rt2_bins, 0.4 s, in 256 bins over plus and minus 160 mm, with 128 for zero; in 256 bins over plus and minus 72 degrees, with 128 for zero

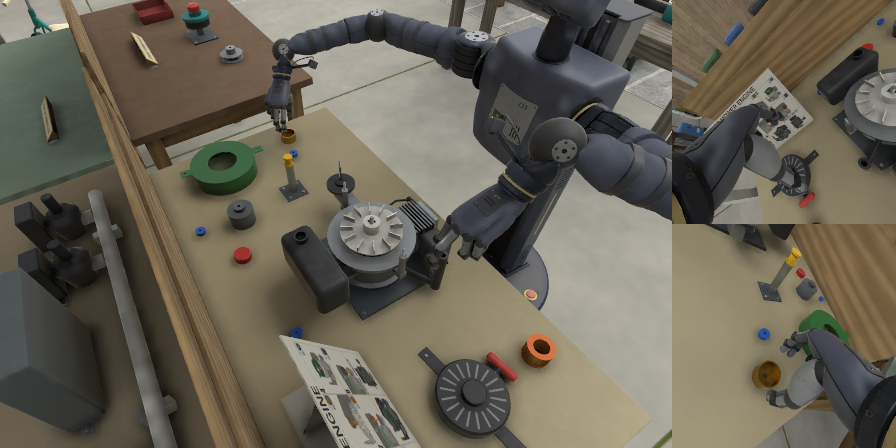R 550 -525 833, 0 0 -100, 65 76 0, 65, tips 15 7 124, 24 87 125, 6 87 125, -10 40 66, -21 39 59. L 521 300 1073, 0 0 -100, -100 3 0, 96, tips 15 12 123, 23 -106 124, 6 -106 125, -10 -40 66, -21 -39 60. Base. Camera 880 588 1639, -26 -59 -76, -89 45 -4

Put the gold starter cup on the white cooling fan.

0 128 129 100 128 128 128 81 128 128 128 128 128 128 128 128 128 128 128 128 128 128 128 128 128 128 128 128 128 0 128 128 128 128 128 128 128 128 128 128 128 128 128 128 128 128 128 128
